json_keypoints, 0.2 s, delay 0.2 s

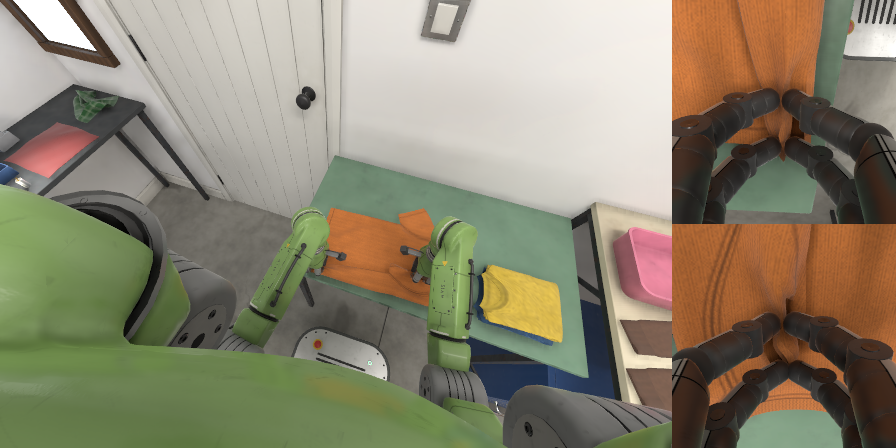R 405 -153 815, -1 0 -100, 100 1 -1, 1, tips 19 -9 148, 18 8 149, -18 9 148, -18 -3 148. L 337 161 808, 0 0 -100, -100 -1 0, 0, tips 18 6 148, 18 -11 148, -18 -9 147, -18 8 148. Base. Camera 94 20 1563, 47 15 -87, 30 -95 0
{"right": {"points": [405.6, -153.4, 935.4, 394.4, -153.0, 815.4, 415.2, -152.9, 815.3], "thumb": [18.6, -9.2, 148.5], "index": [18.4, 7.6, 149.0], "middle": [-18.4, 9.1, 147.6], "ring": [-18.4, -3.3, 148.2]}, "left": {"points": [337.3, 161.0, 928.0, 327.2, 161.4, 808.0, 347.6, 161.5, 808.0], "thumb": [18.3, 5.7, 148.0], "index": [18.4, -10.7, 148.2], "middle": [-18.4, -9.1, 147.3], "ring": [-18.4, 7.7, 147.6]}, "base": [0.0, 0.0, 0.000]}

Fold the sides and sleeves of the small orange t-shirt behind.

{"right": {"points": [406.8, -153.4, 944.7, 396.0, -153.0, 824.8, 416.0, -152.9, 824.6], "thumb": [18.6, -1.6, 143.9], "index": [18.4, -4.3, 142.9], "middle": [-18.4, -3.6, 142.8], "ring": [-18.4, 7.1, 142.8]}, "left": {"points": [337.2, 160.9, 927.9, 327.2, 161.4, 807.9, 347.2, 161.5, 807.9], "thumb": [18.3, -5.9, 141.9], "index": [18.4, 5.8, 140.1], "middle": [-18.4, 6.6, 139.8], "ring": [-18.4, -9.4, 139.6]}, "base": [-0.1, 0.1, -0.001]}
